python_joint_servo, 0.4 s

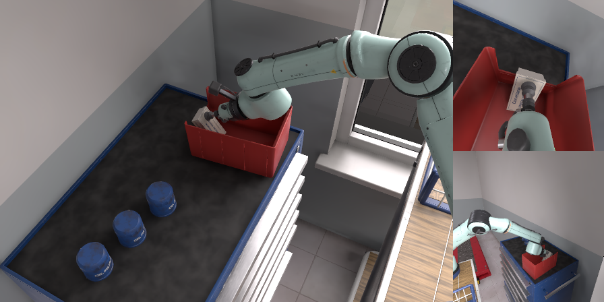R joints 139 52 40 83 42 7 -113, -4 -761 92, 11 -83 -55, -81 -40 43, 40. Camera 650 -317 890, -55 -33 -77, -47 88 -4
arm.servo_j([2.429, 0.913, 0.690, 1.454, 0.725, 0.126, -1.980])
arm.gripper.move(0.040)

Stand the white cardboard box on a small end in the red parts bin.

arm.servo_j([2.146, 0.827, 0.281, 1.276, 0.595, 0.550, -1.498])
